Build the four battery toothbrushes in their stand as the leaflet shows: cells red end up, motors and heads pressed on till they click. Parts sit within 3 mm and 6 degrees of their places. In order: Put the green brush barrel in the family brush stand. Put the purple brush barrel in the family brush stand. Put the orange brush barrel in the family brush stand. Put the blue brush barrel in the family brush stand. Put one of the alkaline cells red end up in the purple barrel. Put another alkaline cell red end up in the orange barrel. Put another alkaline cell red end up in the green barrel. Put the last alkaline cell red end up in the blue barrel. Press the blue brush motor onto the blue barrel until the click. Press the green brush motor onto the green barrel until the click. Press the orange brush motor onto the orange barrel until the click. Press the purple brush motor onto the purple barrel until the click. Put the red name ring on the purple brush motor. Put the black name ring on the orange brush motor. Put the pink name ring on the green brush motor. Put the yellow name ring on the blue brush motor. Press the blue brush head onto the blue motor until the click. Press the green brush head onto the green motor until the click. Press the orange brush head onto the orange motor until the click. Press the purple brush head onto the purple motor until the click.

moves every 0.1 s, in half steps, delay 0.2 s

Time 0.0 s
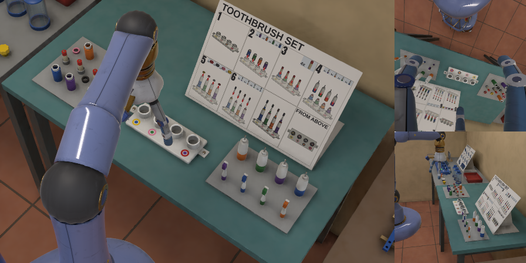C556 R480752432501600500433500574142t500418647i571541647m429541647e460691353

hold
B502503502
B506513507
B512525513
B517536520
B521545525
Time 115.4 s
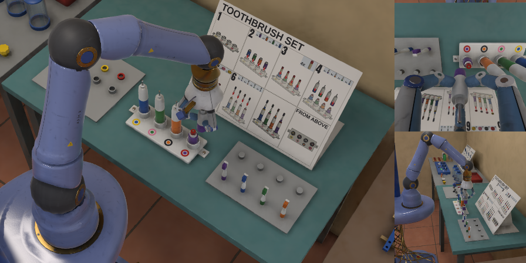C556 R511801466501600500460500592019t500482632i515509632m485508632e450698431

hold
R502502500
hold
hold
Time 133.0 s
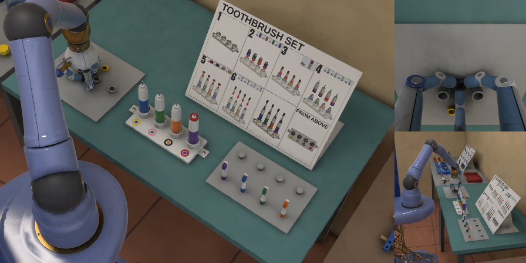C556 R431832523500600500460500592016t500484632i514508632m487507631e422717461

R502476500
R500490500
hold
hold
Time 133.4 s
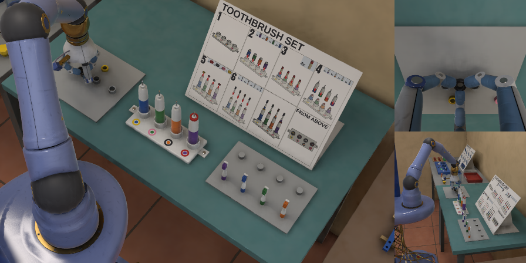C556 R431826523500600500460500592016t500484632i514508632m487507631e421715459

R500484500
R504464498
R518440488
R532426476
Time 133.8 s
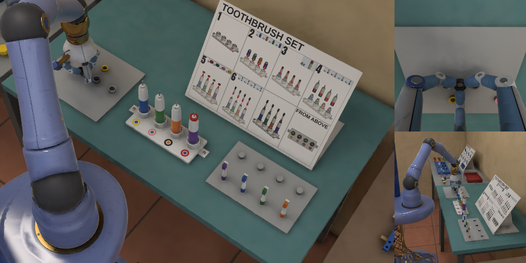C556 R431824523500600500460500592016t500484632i514508632m487507631e422714457

R548424464
R562430457
R569440451
R573446447
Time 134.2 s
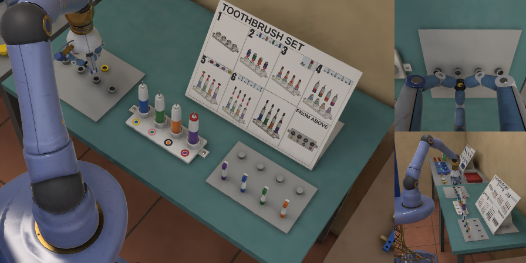C556 R439809517500600500460499592016t500484632i514508632m487507631e427705447

R577454445
R579460443
R581464441
R583468441
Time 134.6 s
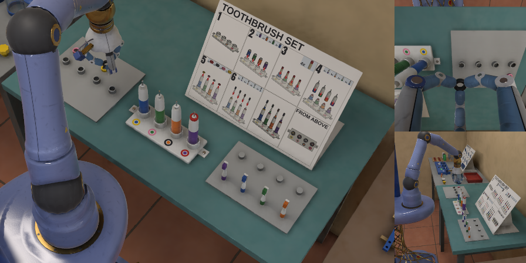C556 R455798506500600501460499592016t500484632i514508632m487507631e434698436

R583472441
R581474441
R583478439
R583482439e512496480
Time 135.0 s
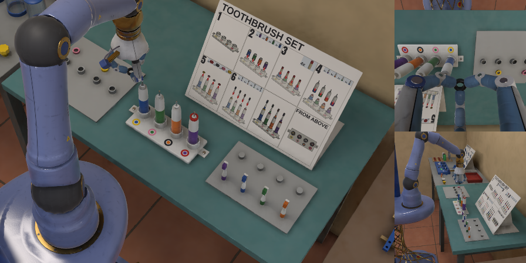C556 R473792493500600500460499592016t500484632i514508632m487507631e439695427

R583488439e512498488
R575496445
R562504457
R542514472
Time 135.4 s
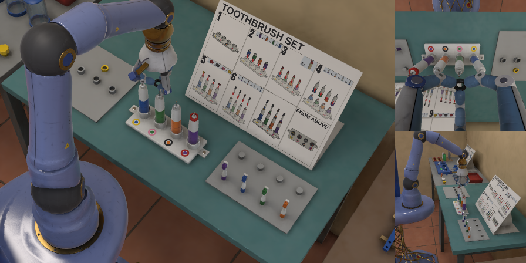C556 R490789480499600500460500592016t500484632i514508632m487507631e442694424

R522522486
R508526494t500507496i490493492m510493493
R500518500
hold
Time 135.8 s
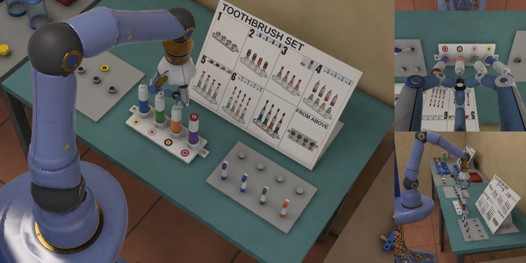C556 R498792475500600500460500592016t500484632i514508632m487507631e444695426

hold
hold
R498510500
R498518500
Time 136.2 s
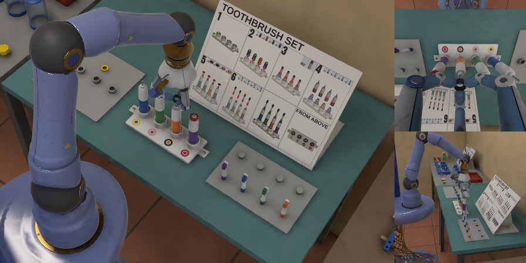C556 R498794475500600500460500592016t500484632i514508631m487507631e444695426

R498524500
R500526500
R500522500
R500516500t500506497i492494495m508495495
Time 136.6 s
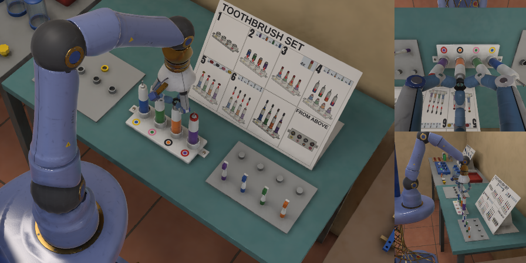C556 R498798475500600499460500592016t500484632i514508631m487507631e445696429

R500514500t500502499i497498498m503498498
R500514500t500499500i501500500m499500500
Rt500499500i501501500m499501500
Rt500498500i501501500m498501500
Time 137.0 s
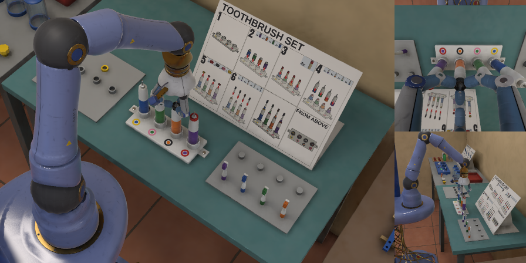C556 R498802475500600500460500592018t500483632i515508632m486507632e446697430

Rt500498500i502501500m498501500
Rt500494500i505503500m494503500
R500500500m495503500
hold
